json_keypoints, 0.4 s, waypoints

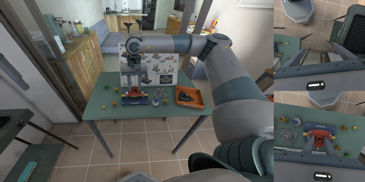R 541 -184 76, 0 0 -100, 34 94 0, 40. L 542 315 236, 0 0 -100, 0 100 0, 128. Camera 132 -31 467, 68 -28 -68, -38 -93 0
{"right": {"points": [541.6, -183.8, 195.5, 531.3, -212.0, 75.5, 551.5, -155.2, 75.6]}, "left": {"points": [542.7, 315.2, 355.5, 542.4, 389.3, 235.6, 542.4, 241.3, 235.5]}}

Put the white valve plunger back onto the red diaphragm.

{"right": {"points": [534.3, -192.7, 224.2, 526.4, -214.4, 104.2, 541.9, -170.7, 104.2]}, "left": {"points": [542.5, 315.2, 355.6, 542.4, 389.4, 235.7, 542.4, 241.4, 235.5]}}
